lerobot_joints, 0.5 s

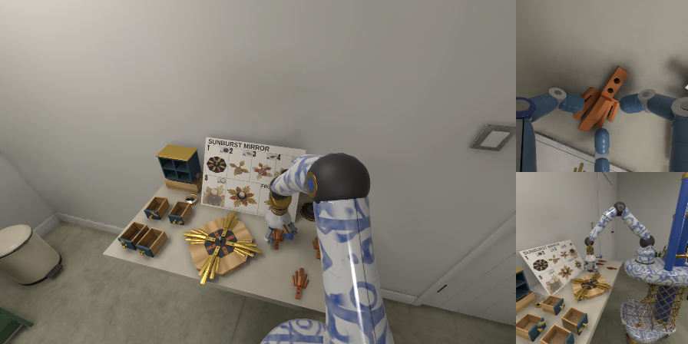R joints -9 37 5 103 -5 40 -65, 513 105 11, -1 0 -100, 14 99 0, 44, tips 0 -30 133, 26 15 132, -26 15 132. Torso joints 501. Base. Camera 25 155 717, 78 4 -63, 5 -100 0
{"j1.pos": -8.8, "j2.pos": 37.2, "j3.pos": 5.4, "j4.pos": 103.2, "j5.pos": -5.1, "j6.pos": 40.2, "j7.pos": -65.0, "grip.pos": 31, "thumb_x.pos": 0.0, "thumb_y.pos": -30.4, "thumb_z.pos": 132.7, "index_x.pos": 26.1, "index_y.pos": 15.3, "index_z.pos": 132.3, "middle_x.pos": -25.7, "middle_y.pos": 14.8, "middle_z.pos": 132.5, "t1.pos": 500.8, "forward.pos": 0.0, "left.pos": 0.0, "turn_left.pos": 0.0}

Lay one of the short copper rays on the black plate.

{"j1.pos": -9.2, "j2.pos": 38.6, "j3.pos": 5.1, "j4.pos": 103.2, "j5.pos": -5.1, "j6.pos": 38.7, "j7.pos": -63.8, "grip.pos": 7, "thumb_x.pos": 0.0, "thumb_y.pos": -18.6, "thumb_z.pos": 132.8, "index_x.pos": 10.7, "index_y.pos": 6.4, "index_z.pos": 132.2, "middle_x.pos": -10.6, "middle_y.pos": 5.8, "middle_z.pos": 132.1, "t1.pos": 500.7, "forward.pos": 0.2, "left.pos": -0.1, "turn_left.pos": 0.0}
